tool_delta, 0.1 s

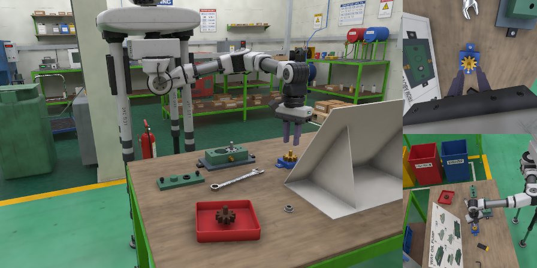R 295 325 887, 0 100 0, -61 1 79, 28. Base. Camera 414, -1 31 95, 100 3 0

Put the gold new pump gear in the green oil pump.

R501498514 B500500500
